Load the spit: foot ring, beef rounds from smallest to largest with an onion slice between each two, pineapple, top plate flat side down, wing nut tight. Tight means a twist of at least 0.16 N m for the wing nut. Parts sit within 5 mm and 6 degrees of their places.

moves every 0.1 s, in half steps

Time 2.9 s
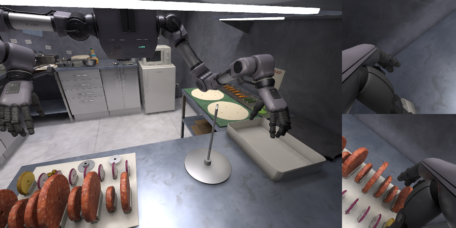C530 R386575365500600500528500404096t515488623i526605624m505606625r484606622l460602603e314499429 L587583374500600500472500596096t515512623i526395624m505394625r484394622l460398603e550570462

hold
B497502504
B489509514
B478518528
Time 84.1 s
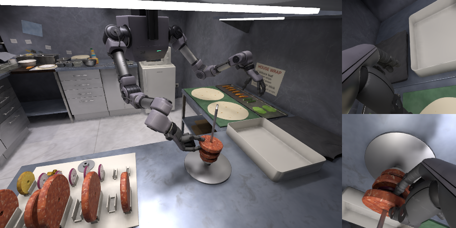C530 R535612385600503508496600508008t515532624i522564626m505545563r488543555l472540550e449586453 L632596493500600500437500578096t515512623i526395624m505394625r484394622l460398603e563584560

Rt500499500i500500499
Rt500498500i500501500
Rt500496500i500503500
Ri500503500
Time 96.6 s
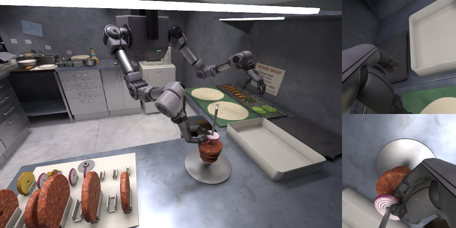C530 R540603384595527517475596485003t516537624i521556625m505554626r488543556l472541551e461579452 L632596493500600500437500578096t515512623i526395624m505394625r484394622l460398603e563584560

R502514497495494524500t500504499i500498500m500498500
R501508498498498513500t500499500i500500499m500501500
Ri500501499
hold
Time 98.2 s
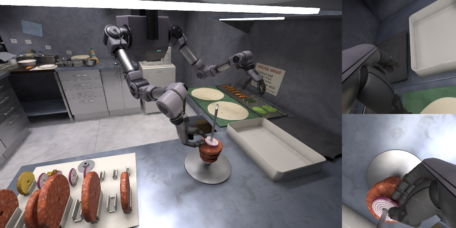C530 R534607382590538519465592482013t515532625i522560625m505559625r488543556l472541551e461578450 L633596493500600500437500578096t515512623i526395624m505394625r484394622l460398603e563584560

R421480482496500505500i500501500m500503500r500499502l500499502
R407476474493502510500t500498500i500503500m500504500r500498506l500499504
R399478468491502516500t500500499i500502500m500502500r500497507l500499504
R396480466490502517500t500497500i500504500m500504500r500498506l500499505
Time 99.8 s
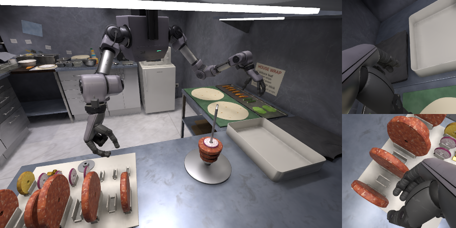C530 R448597355561578489424555467026t515526625i522568625m505568626r489540566l473538559e407580438 L633596493500600500437500578096t515512623i526395624m505394625r484394622l460398603e563584560

R396502466487508521500
R398504467487508521500
R395506467487508521500
R395506467487508521500
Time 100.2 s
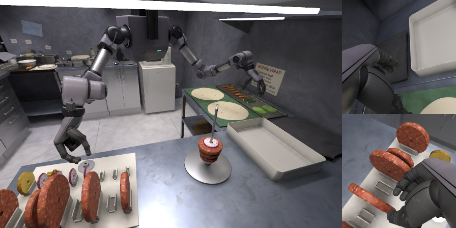C530 R425598347549585478415540467026t515526625i522568625m505568626r489540566l473538559e394576439 L633596493500600500437500578096t515512623i526395624m505394625r484394622l460398603e563584560

R393508466487508521500
R396510466489508519500
R399514465489508519500
R417528464491506516500
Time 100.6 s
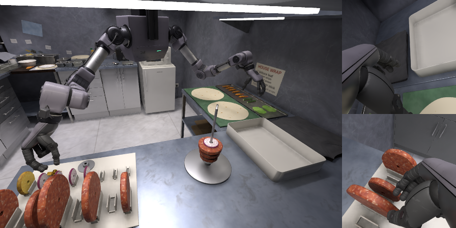C530 R403600340535588469408525469026t515526625i522568625m505568626r489540566l473538559e384571440 L632596493500600500437500578096t515512623i526395624m505394625r484394622l460398603e563584560

R440542466493504512500
R471552469
R495550476498502503500
R507532488
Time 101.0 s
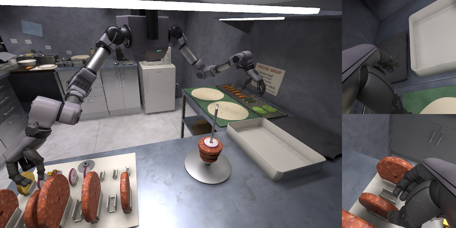C530 R394609333530589466407519470026t515526625i522568625m505568626r489540566l473538559e389573438 L632596493500600500437500578096t515512623i526395624m505394625r484394622l460398603e563584560

hold
R503502500
hold
R502506497
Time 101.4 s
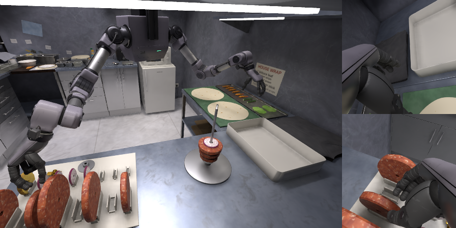C530 R395611333529589466406519470026t515526625i522568625m505568626r489540566l473538559e391573438 L632596493500600500437500578096t515512623i526395624m505394625r484394622l460398603e563584560

R502520491498502503500
R503536485497504508500
R507544483
R507542483t500503500i500498500m500497500
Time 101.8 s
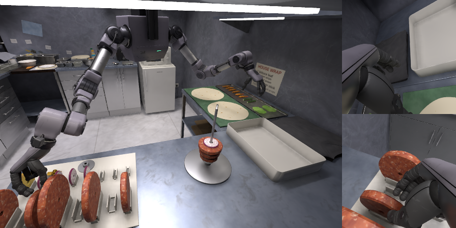C530 R395617330526590464405516471026t515526625i522568625m505568626r489540566l473538559e398575437 L633596493500600500437500578096t515512623i526395624m505394625r484394622l460398603e563584560

R504528488499500502500t500506500i500495500m500494500
R502512494
R501504498t500505500i500495500m500494500
Rt500500499i500495500m500499500
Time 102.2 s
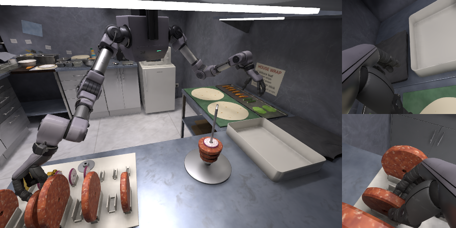C530 R396621328525590464405515471018t515530625i522564625m505563626r489540566l473538559e402575436 L632596493500600500437500578096t515512623i526395624m505394625r484394622l460398603e563584560

Rt501511497i500496499m500494498
Rt503529489i499489496m500487494r500501498l500500498
Rt505543478i499481492m500480489r500500497
Rt506544475i498478490m500477487r500500497l500500497
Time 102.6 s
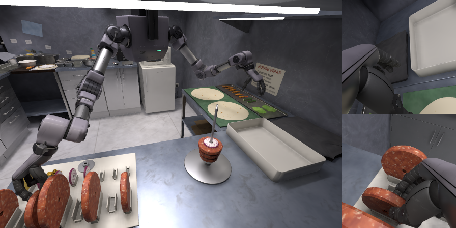C530 R396621328525590464405515471014t515533624i522562625m505562626r489540563l473538557e402575436 L632596493500600500437500578096t515512623i526395624m505394625r484394622l460398603e563584560

R500494500i498477490m500476487r500500497
R500482500t507542476r500500497l500500498
R499462502t506540478i498479491m500478488r500500497l500500498
R498432506t506537481i498480492m500479489r500501497l500500498
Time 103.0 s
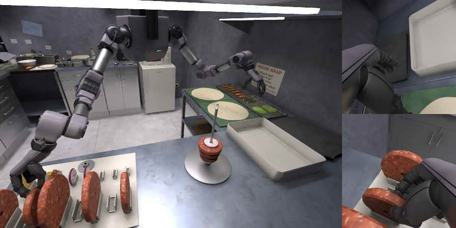C530 R396616329525590464405515472014t514533624i522562625m505562626r489540560l473538555e400575436 L633596493500600500437500578096t515512623i526395624m505394625r484394622l460398603e563584560

R497406510t505534484i499482493m500482491r500501497l500501498
R497390515t505531486i499484494m500483492l500501498
R494386518t504529488i499485495m500484493r500501498l500501498
R495384521t504527489i499486495m500485493l500501498
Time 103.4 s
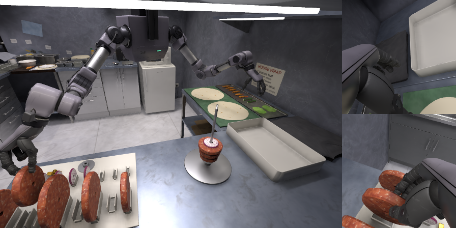C530 R395594332525590463405514471014t515533624i522563625m505562626r488542557l473539552e390570435 L633596493500600500437500578096t515512623i526395624m505394625r484394622l460398603e563584560

R500388520501500498500t503526490r500501499
R516398522502498494500t503525490i499487495m500486493r500501499l500501499
R537416524504496488500t503526490i499486495m500485493
R563432529504494481500t504528488i499485495
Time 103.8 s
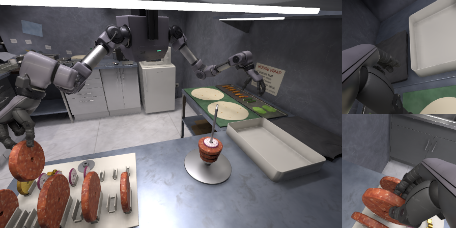C530 R400574337530589465407520470014t515533624i522562625m505562626r488543556l472540551e385563433 L632596493500600500437500578096t515512623i526395624m505394625r484394622l460398603e563584560

R583448532506492475500t504532486i499484494m500483492
R597458534507490470500t504533485i499483493
R600460533507490470500m500482491
R600464533507490470500
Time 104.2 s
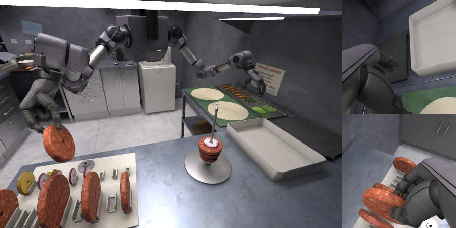C530 R421565345549582471415539466014t515533624i522562625m505562625r488543556l472540551e389562431 L632597493500600500437500578096t515512623i526395624m505394625r484394622l460398603e563584560

R601464535508490469500t505534484
R598470535508490469500
R601472535508490466500
R604476534509490464500
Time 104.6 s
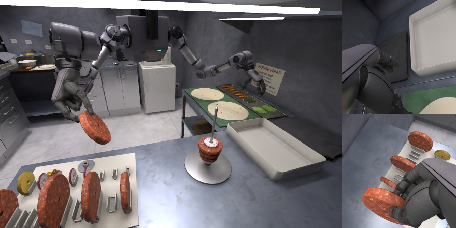C530 R442559353568570479428559463014t515533624i522562625m505562626r488543556l472540551e397563428 L632596493500600500437500578096t515512623i526395624m505394625r484394622l460398603e563584560

R604478534509488464500
R603482536510490466500
R606484535512490464500
R606490535513490465500
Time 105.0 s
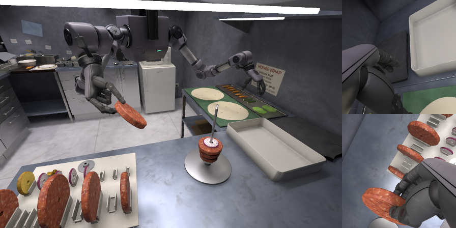C530 R465555360584553489447577464014t515533624i522562625m505562626r488543556l472540551e405566428 L633596493500600500437500578096t515512623i526395624m505394625r484394622l460398603e563584560

R604496534514490463500
R607500537516492462500
R606502535517494463500
R604506534519494464500
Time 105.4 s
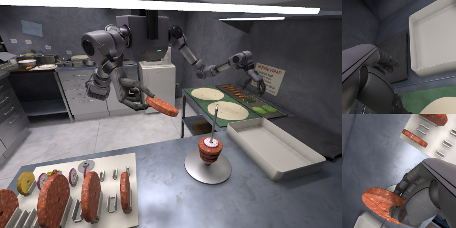C530 R487554368595530499471591471014t515533624i522562625m505562626r488543556l472540551e416571430 L632597493500600500437500578096t515512623i526395624m505394625r484394622l460398603e563584560

R607508534520494463500
R604512534520494465500
R604514537522494467500
R603516536524496468500
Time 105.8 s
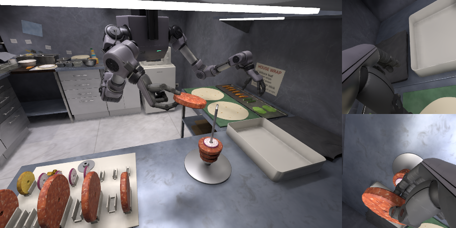C530 R510556376600505506495599486014t515533624i522562625m505562626r488543556l472540551e428577435 L633596493500600500437500578096t515512623i526395624m505394625r484394622l460398603e563584560

R603518536524496468500
R600520533521496471500
R592520530519498477500
R572518521512500487500
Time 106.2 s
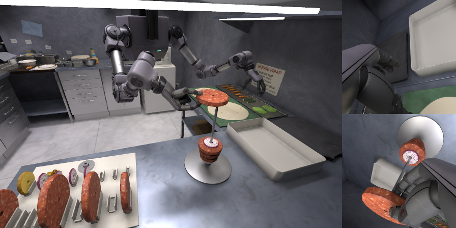C530 R530559383599486507514599501014t515533624i522562625m505562626r488543556l472540551e441581442 L633596493500600500437500578096t515512623i526395624m505394625r484394622l460398603e563584560

R548514513504500495500
R524508505
hold
hold
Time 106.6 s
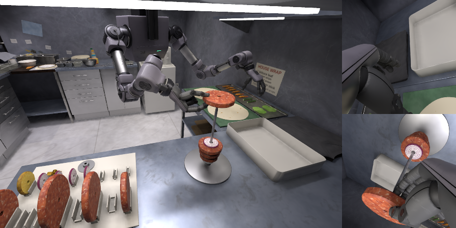C530 R534561384599485507515599501014t515533624i522562625m505562626r488543556l472540551e447581445 L632596493500600500437500578096t515512623i526395624m505394625r484394622l460398603e563584560

hold
hold
R500512500498500499500
R500526500497500500500
R500536500497500500500
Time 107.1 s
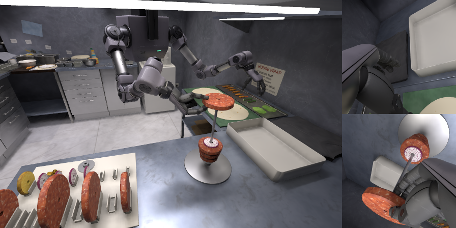C530 R534564384599486507514599500014t515533624i522562625m505562626r488543556l472540551e447582446 L632597493500600500437500578096t515512623i526395624m505394625r484394622l460398603e563584560

R500540500
R500550500
R500560500
R500576500
